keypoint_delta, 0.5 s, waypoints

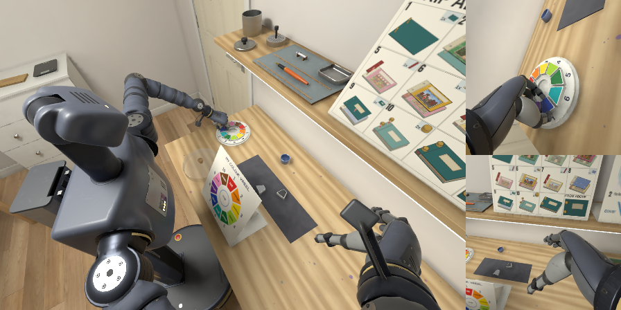R 172 389 133, -19 82 54, 94 0 34, 96, tips 15 -12 123, 21 106 124, 4 106 125, -13 107 122, -28 104 102. L -142 884 910, 6 98 21, -98 1 20, 18, tips 15 -23 124, 15 -68 125, 7 -45 63, -10 -43 56, -22 -42 51. Camera 915, -8 78 62, 100 10 0

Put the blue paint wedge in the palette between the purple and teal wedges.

R500500500t500500500 L500498500495501501506500499t500504500i500496500m500500500r500500500l500500500
